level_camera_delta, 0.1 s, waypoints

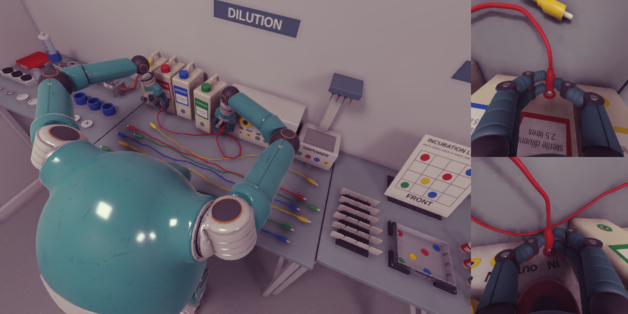R -4 732 781, -12 96 24, -92 -20 34, 9, tips 0 -14 145, 12 12 146, -12 12 147. L -302 726 907, 19 97 11, -91 13 40, 8, tips 0 14 144, 12 -12 146, -12 -11 146. Base. Camera 784, 6 76 64, 100 -8 0

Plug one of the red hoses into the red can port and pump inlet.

R501500504500502499491t500530482i500476487m500473485 L502500504500500500492t500471483i500524488m500525486 B500500500
